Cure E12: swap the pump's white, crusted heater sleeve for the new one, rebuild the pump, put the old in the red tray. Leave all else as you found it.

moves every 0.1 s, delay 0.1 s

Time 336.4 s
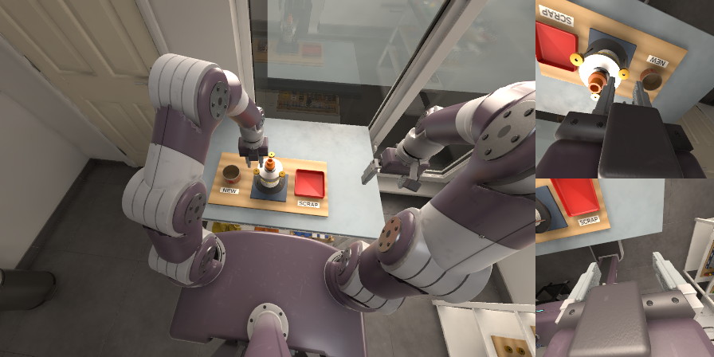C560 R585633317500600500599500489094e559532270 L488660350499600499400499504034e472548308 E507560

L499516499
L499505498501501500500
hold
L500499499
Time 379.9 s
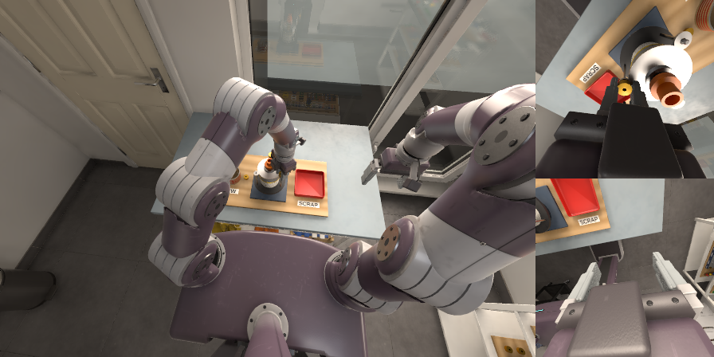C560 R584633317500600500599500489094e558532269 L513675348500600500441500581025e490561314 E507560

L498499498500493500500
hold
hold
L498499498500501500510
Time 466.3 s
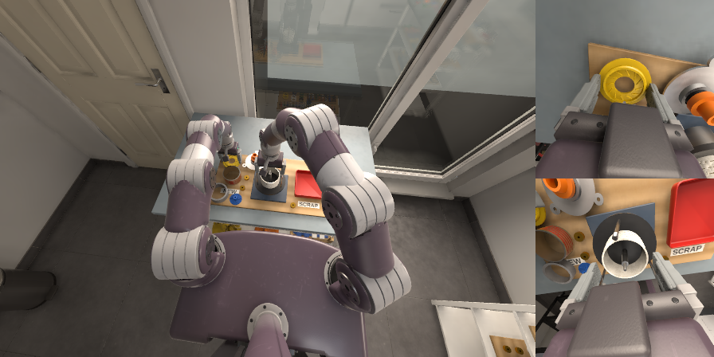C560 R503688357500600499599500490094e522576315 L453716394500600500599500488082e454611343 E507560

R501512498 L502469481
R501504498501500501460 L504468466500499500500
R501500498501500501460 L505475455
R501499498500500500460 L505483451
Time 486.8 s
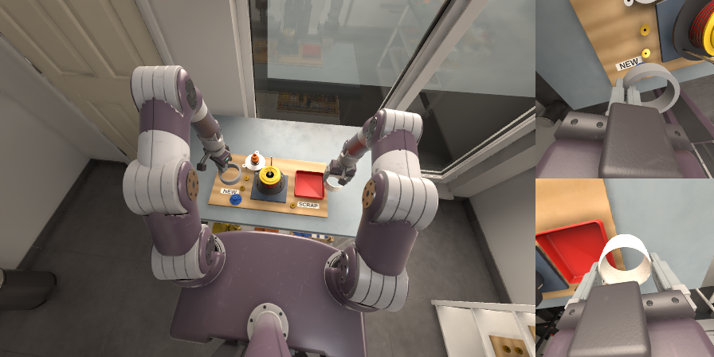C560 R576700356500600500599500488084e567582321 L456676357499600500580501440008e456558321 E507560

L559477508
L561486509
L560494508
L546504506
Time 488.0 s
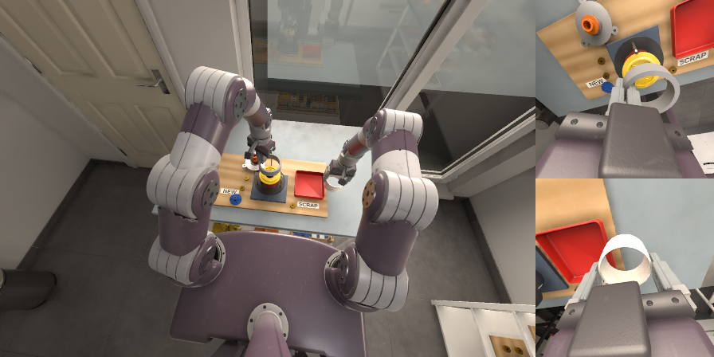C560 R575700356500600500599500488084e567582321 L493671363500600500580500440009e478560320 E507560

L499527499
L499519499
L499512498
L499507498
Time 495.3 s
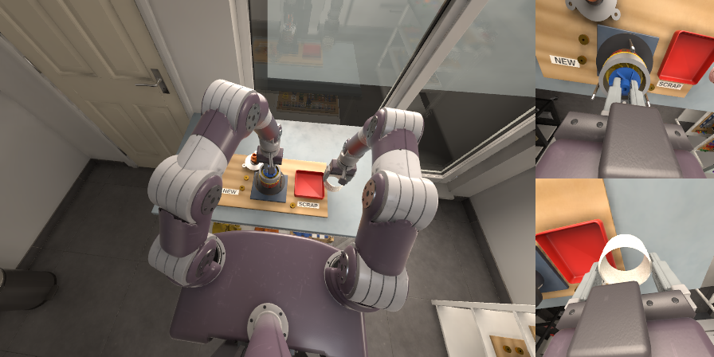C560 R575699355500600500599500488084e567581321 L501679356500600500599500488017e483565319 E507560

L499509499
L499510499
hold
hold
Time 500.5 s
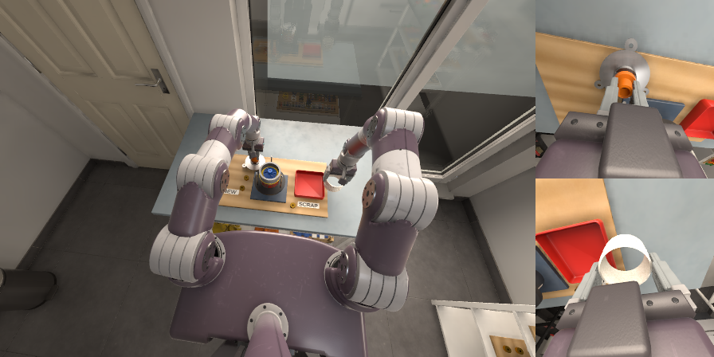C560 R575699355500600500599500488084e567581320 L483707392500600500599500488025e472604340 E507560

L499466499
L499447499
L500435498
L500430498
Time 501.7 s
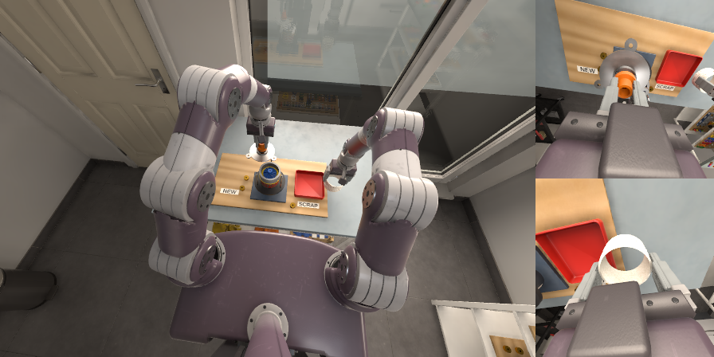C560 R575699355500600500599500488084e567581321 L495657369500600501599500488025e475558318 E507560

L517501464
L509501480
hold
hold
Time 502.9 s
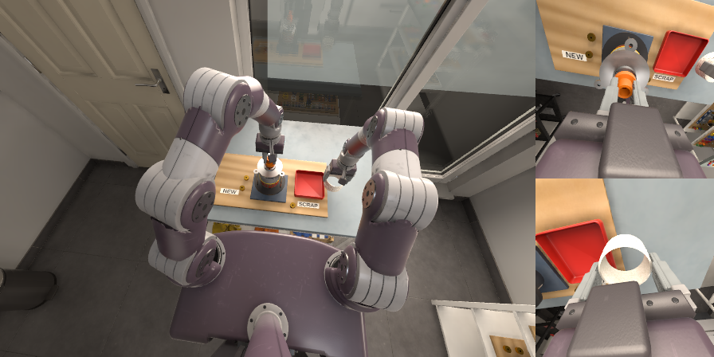C560 R575699355500600500599500488084e567581321 L501664357500600500599500488025e480556312 E507560

L499505498
L499506498
L499507498
L499508498
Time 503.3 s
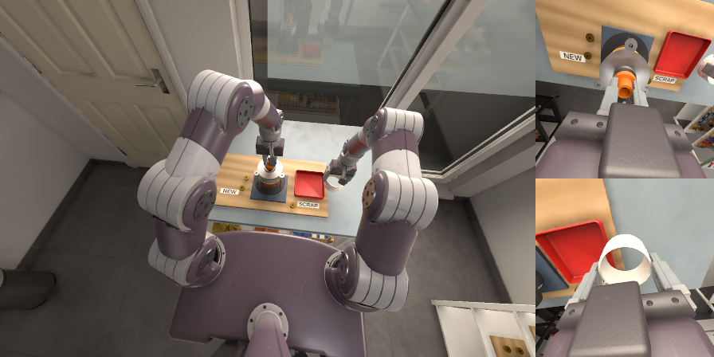C560 R575699355500600500599500488084e567581321 L501667357500600500599500488025e480558314 E507560

L499508498
hold
L499501498
hold
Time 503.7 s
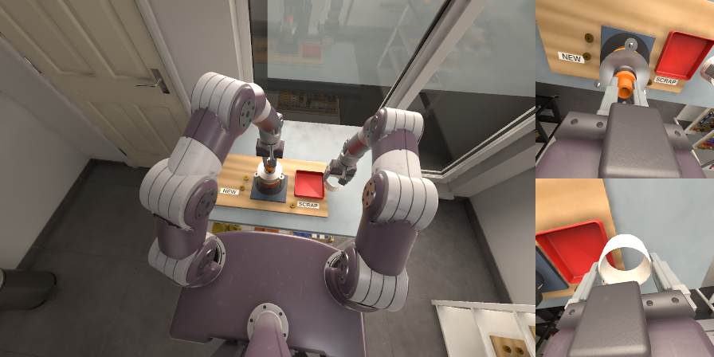C560 R575699356500600500599500488084e567581321 L501669357500600500599500488025e481559315 E507560

hold
L499501498500500500515
hold
L499501499
hold
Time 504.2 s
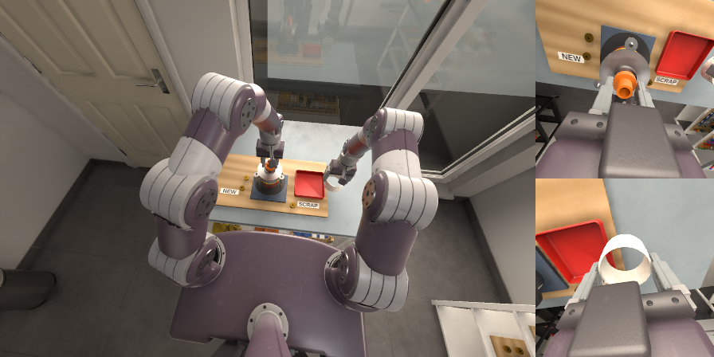C560 R575699356500600500599500488084e567581321 L501670356499600500599501488040e481559315 E507560

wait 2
L499492499
L499478499
L494468501500508500493
L485466504500521500500
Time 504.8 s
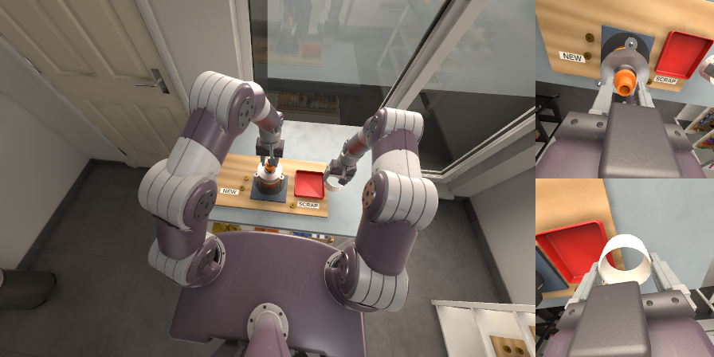C560 R575699355500600500599500488084e567581321 L501666357500600500599500488040e480557313 E507560

L476477509500535500500
L468494512500546500500
L464512514500552501500
L463526515501554501500
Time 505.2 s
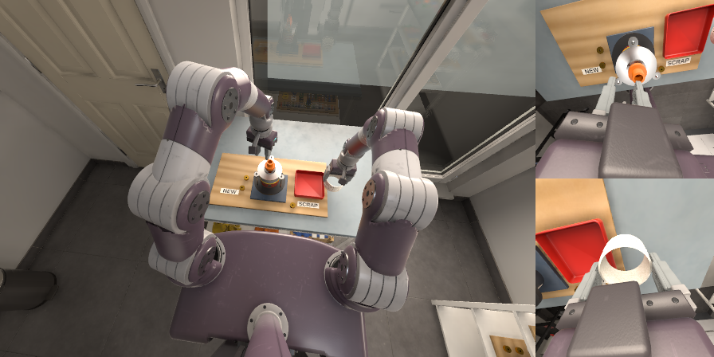C560 R575699356500600500599500488084e567581321 L493657360501600500584499446033e474553312 E507560

L465537514501552501500
L468547512501547501500
L473554510501539501500
L480560507501529501500
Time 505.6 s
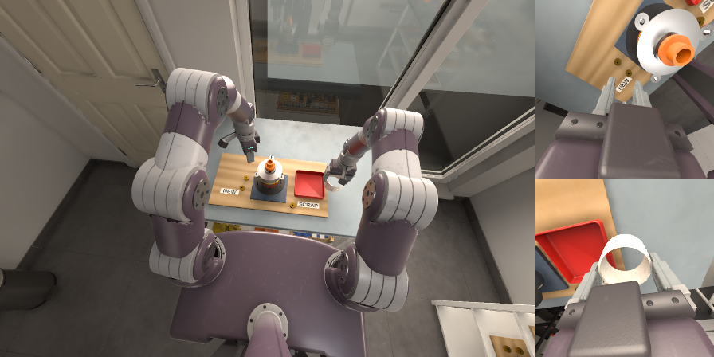C560 R576699356500600500599500488084e567581321 L479671366501600499527499404033e469561321 E507560

L487561504501519501500
L494561501501509500500
L498554500502503500500
L499542499
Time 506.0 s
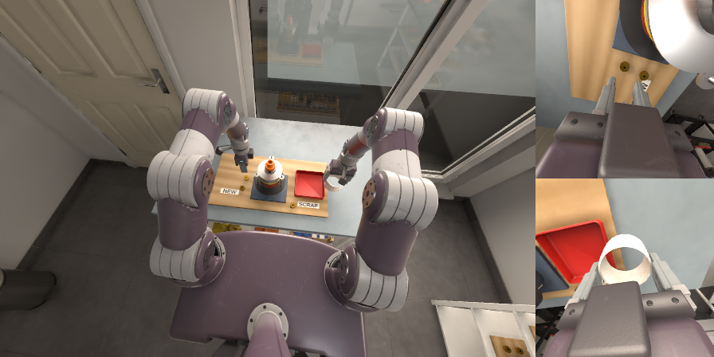C560 R576699355500600500599500488084e567581321 L473696368500600499497499400033e467579331 E507560

L500526498
L500511498
L500503499
hold
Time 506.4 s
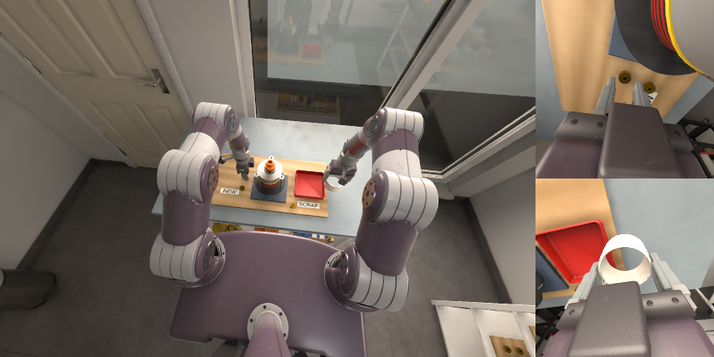C560 R575699355500600500599500488084e567581320 L473708368500600500497500400033e468589335 E507560

L500499499500500500500
hold
hold
L500510499
L500520499
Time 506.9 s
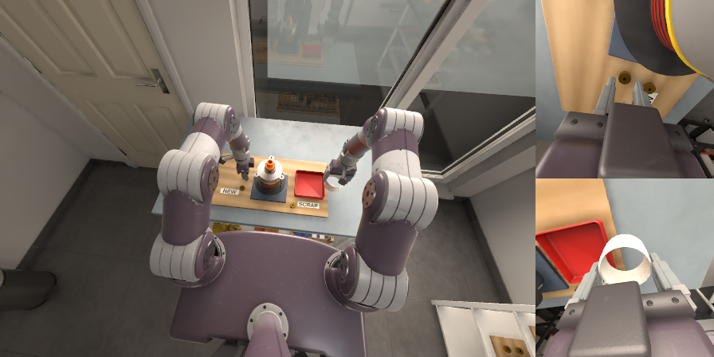C560 R575699355500600500599500488084e567581321 L473709368500600500497500400033e468590335 E507560

L499523499
L499519500
L499512499
L500505498500500500467
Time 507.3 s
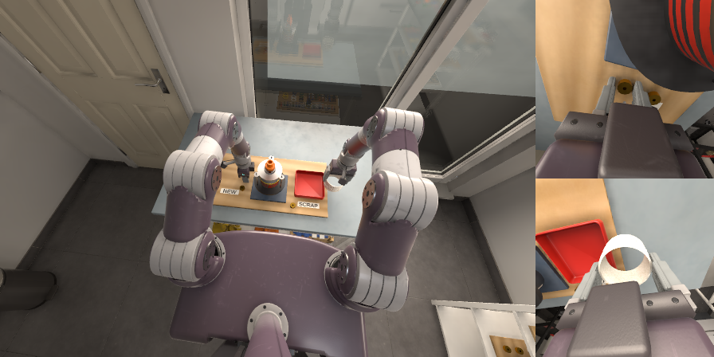C560 R576699355500600500599500488084e567581320 L473718368500600500497500400033e468597336 E507560

L500500498
L500499499
hold
L500496500
L500483499
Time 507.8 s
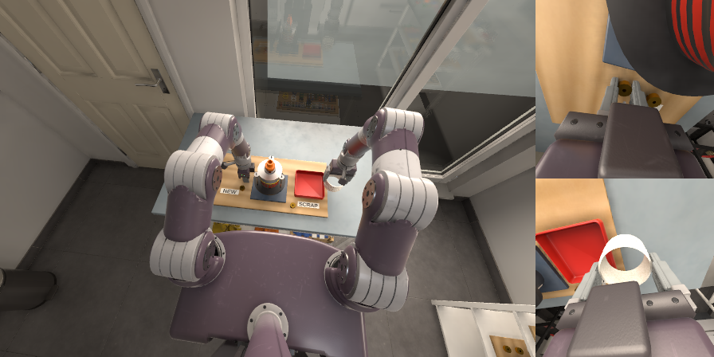C560 R575699355500600500599500488084e567581321 L473719368500600500497500400024e468599337 E507560

L499467499
L499449498
L500437498500499500500
L501433493500492500500
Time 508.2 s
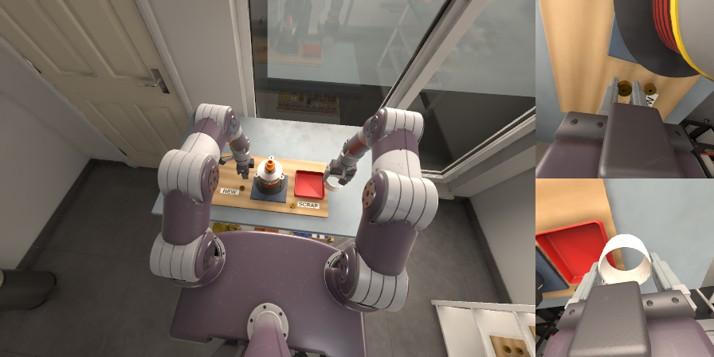C560 R575699355500600500599500488084e567581320 L473707368500600500497500400024e467588334 E507560

L502434487499483500500
L506441477499467499500
L511450470499453499500
L518463468498445499500
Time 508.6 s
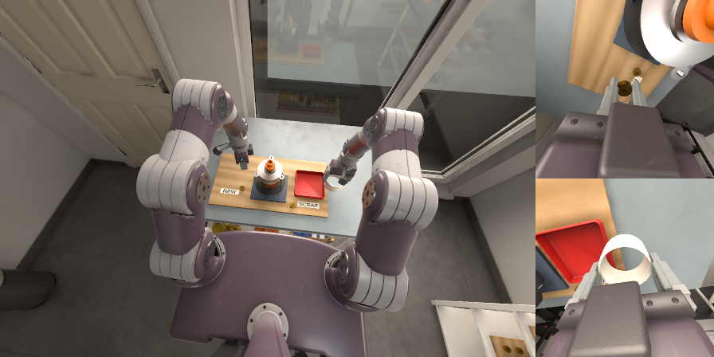C560 R576699355500600500599500488084e567581321 L474680364500600501522501402024e467565323 E507560

L524473471498442499500
L527484479499447499500
L526490485499456499500
L517495492499474499500
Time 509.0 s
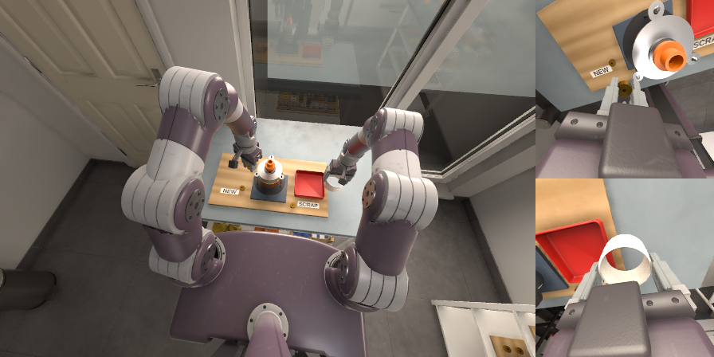C560 R575699356500600500599500488084e567581321 L483669353500600501584501445024e471555313 E507560

hold
L500499498500498500500
hold
hold
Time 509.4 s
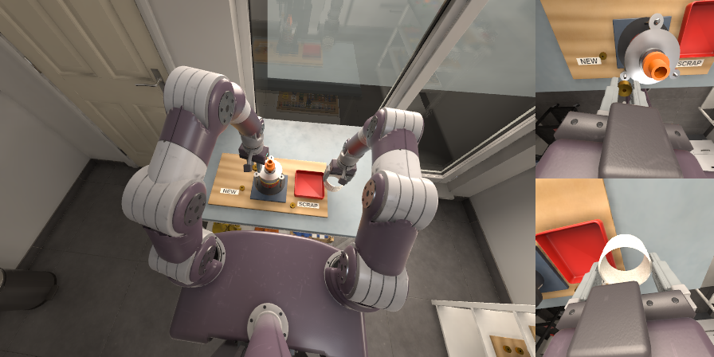C560 R575699356500600500599500488084e567581321 L487668351500600500594500466024e473554311 E507560

L500507499
L500514499
L500515499
L499510499
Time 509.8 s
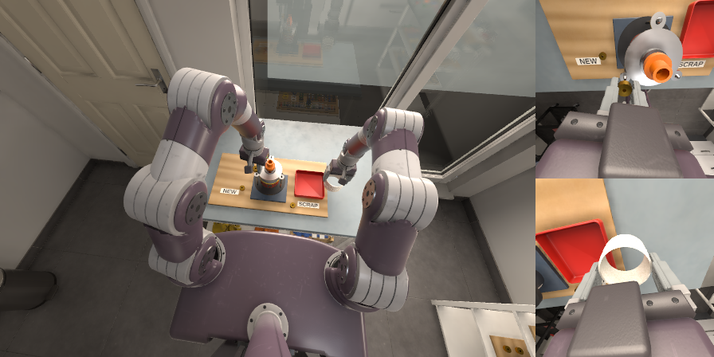C560 R575699356500600500599500488084e567581321 L488671351499600500594501466024e474556313 E507560

L499506499
L499504498
L500503498
L500503499
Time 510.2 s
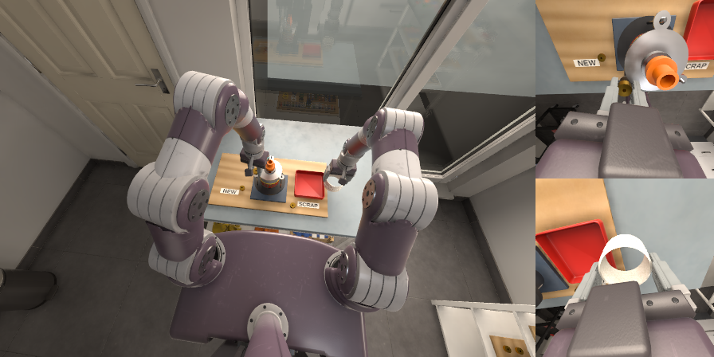C560 R575699355500600500599500488084e567581321 L488674351500600500594501466024e475558314 E507560

L500505499
L499506499
hold
hold
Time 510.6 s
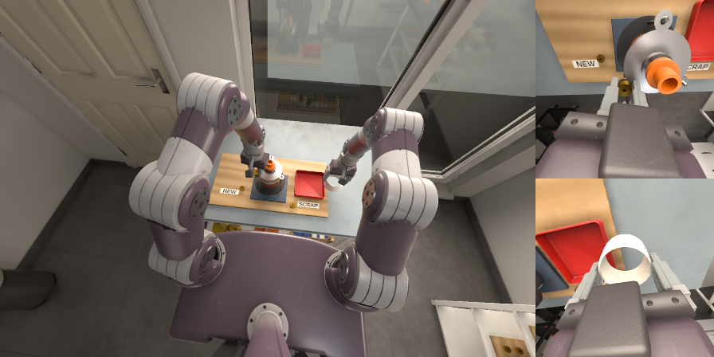C560 R575699355500600500599500488084e567581321 L488676351500600500594500466024e475560315 E507560

L499501498500523500500
L499501498500546500500
L499501498500558500500
L499501498500559500500
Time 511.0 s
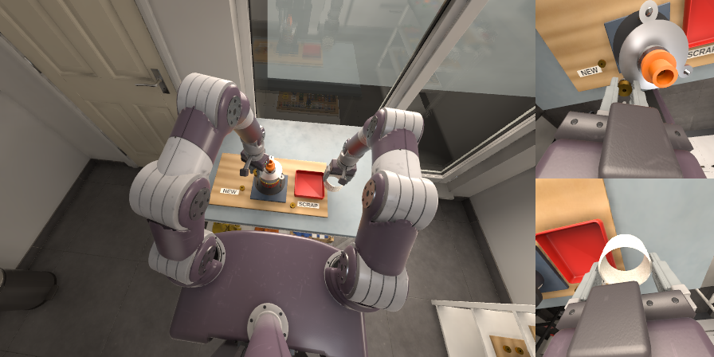C560 R575699356500600500599500488084e567581321 L488676351500600500580500439024e475560315 E507560

L499501498500559500500
L499501498500558501500
L499501498501558501500
L499501498501559501500
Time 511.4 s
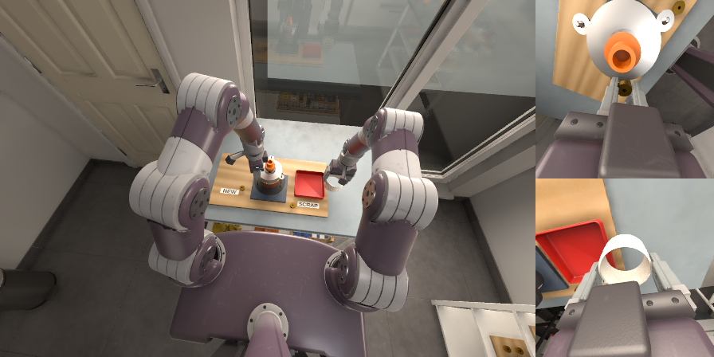C560 R575699356500600500599500488084e567581321 L488676351500600500509500400024e475560316 E507560

L499501498501559501500
L499501499501559500500
L499501499501559500500
L499501499501559501500
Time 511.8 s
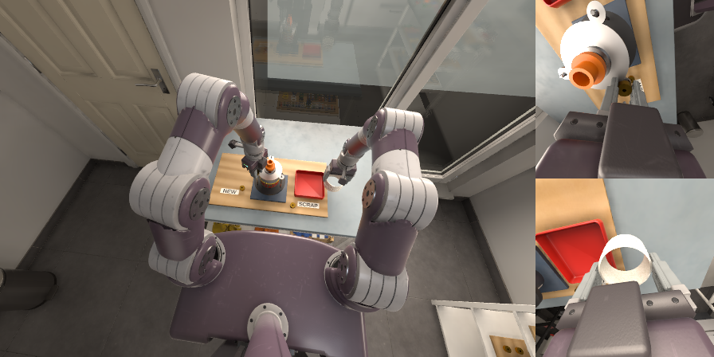C560 R575699356500600500599500488084e567581321 L488676351500600499432500427024e475560316 E507560

L499501499501559501500
L499501499500555500510
L499501499500536500509
L499500499501510500500
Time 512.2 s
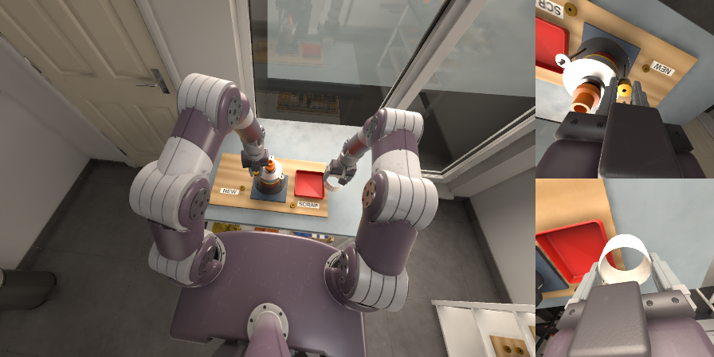C560 R575699356500600500599500488084e567581321 L488676351500600499400500500034e475560316 E507560

L499499499501478500500
L499498498500453500500
L499498499500440499500
L500498499500438499500
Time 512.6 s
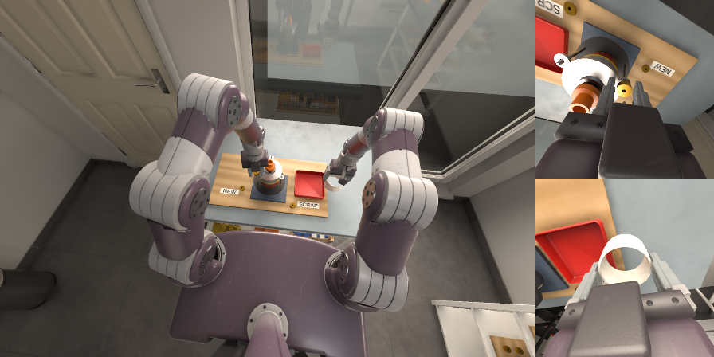C560 R575699356500600500599500488084e567581321 L488677351500600500402500479033e475560315 E507560

L500499499499438499500
L499499499499438500500
L499499499500438500500
L500499499500438500500
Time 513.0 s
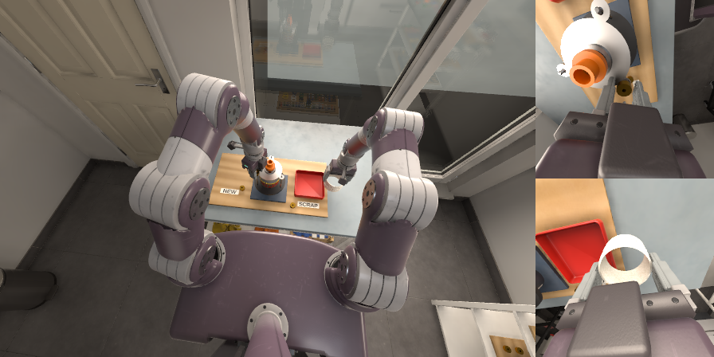C560 R575699356500600500599500488084e567581321 L488676351500600499454500411033e475560315 E507560

L500499499500438499500
L499499499500438499500
L499499499500438499500
L499500499500438499500
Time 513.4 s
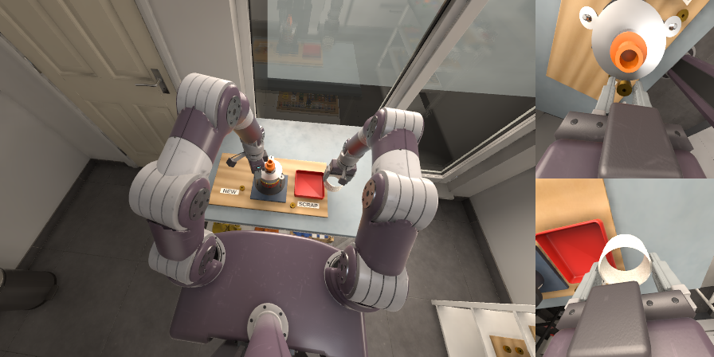C560 R575699356500600500599500488084e567581321 L488676351500600500540500409033e475560315 E507560

L499500499500438499500
L499499498499438499500
L500499499499438499500
L500499499500439500500
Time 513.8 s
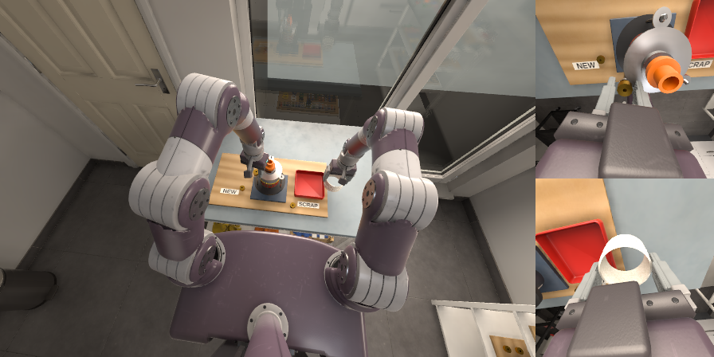C560 R575699356500600500599500488084e567581321 L488676351500600500596500474033e475560315 E507560

L499499499500438500500
L499499499500438499500
L499499499500438499500
L499499499500438499500
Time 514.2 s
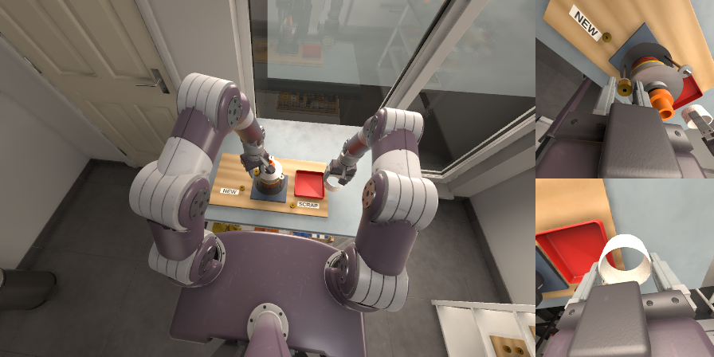C560 R575699356500600500599500488084e567581321 L488676351500600500582500558033e475560315 E507560

L500499499500438499500
L500500499500438499500
L499500498500438500500
L499499499500438500500
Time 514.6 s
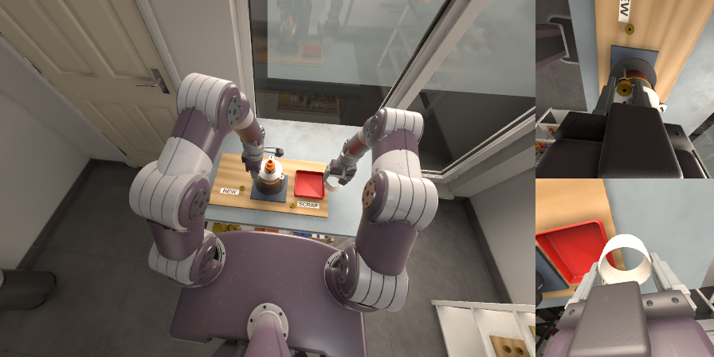C560 R575699356500600500599500488084e567581321 L488676351500600500507500600033e475560315 E507560

L499499499500438499500
L500499499500442499467
L499499499500463499500
L499499499500485500500
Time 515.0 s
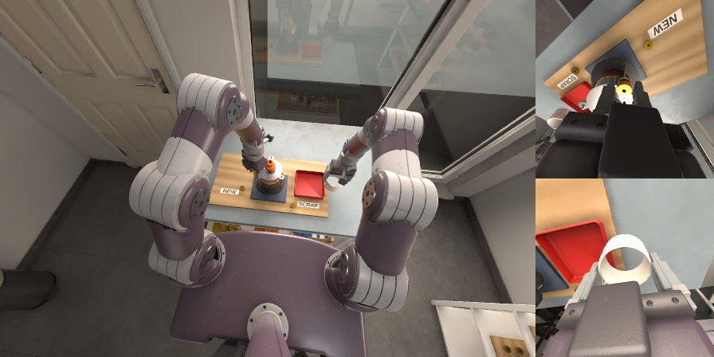C560 R575699356500600500599500488084e567581321 L488676351500600500428500570033e475560315 E507560

hold
L499499499500505500500
L499499499500525500500
L499499499500547500500
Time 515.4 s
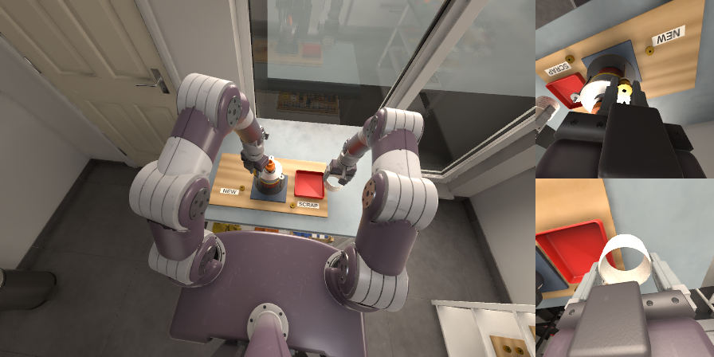C560 R575699356500600500599500488084e567581321 L488676351500600500421500561025e475560315 E507560

L499499499500559501500
L499499499501562501500
L499499499501562500500
L499499499501562500500
